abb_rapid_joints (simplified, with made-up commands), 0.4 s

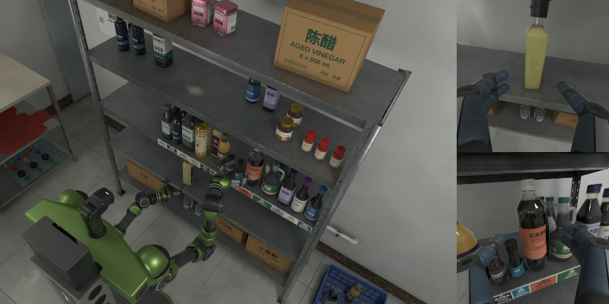R joints 6 48 131 30 -89 89, 663 -254 1129, 96 -28 0, -28 -96 0, 91, tips 0 -55 145, 12 54 147, -12 53 147. L joints -7 -1 122 36 -49 68, 644 133 726, 96 11 -24, 11 -99 -1, 78, tips 0 48 146, 12 -46 147, -12 -47 147. Torso joints 272. Base. Camera -318 -715 2442, 59 32 -74, 55 -83 8
T_ROB_R: MoveAbsJ [6.3,47.5,131.2,30.0,-88.8,89.3], v10, fine, tool0;
T_ROB_R: g_MoveTo 91.4;
T_ROB_R: Set_thumb [0.0,-55.1,145.5];
T_ROB_R: Set_index [11.5,53.6,146.6];
T_ROB_R: Set_middle [-11.5,53.3,146.6];
T_ROB_L: MoveAbsJ [-7.2,-1.4,122.3,36.1,-49.2,67.8], v10, fine, tool0;
T_ROB_L: g_MoveTo 77.5;
T_ROB_L: Set_thumb [0.0,48.1,145.6];
T_ROB_L: Set_index [11.5,-46.4,146.5];
T_ROB_L: Set_middle [-11.5,-46.6,146.6];
Set_torso [272.2];
Set_base [0.0,0.0,0.0];

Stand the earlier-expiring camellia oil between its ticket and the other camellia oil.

T_ROB_R: MoveAbsJ [6.4,47.6,131.2,30.1,-88.8,89.4], v10, fine, tool0;
T_ROB_R: g_MoveTo 91.5;
T_ROB_R: Set_thumb [0.0,-55.4,145.3];
T_ROB_R: Set_index [11.5,53.8,146.6];
T_ROB_R: Set_middle [-11.5,53.7,146.6];
T_ROB_L: MoveAbsJ [-9.9,1.9,114.7,30.7,-42.9,71.9], v100, fine, tool0;
T_ROB_L: g_MoveTo 77.9;
T_ROB_L: Set_thumb [0.0,48.4,145.6];
T_ROB_L: Set_index [11.5,-46.8,146.5];
Set_base [0.1,0.1,0.0];
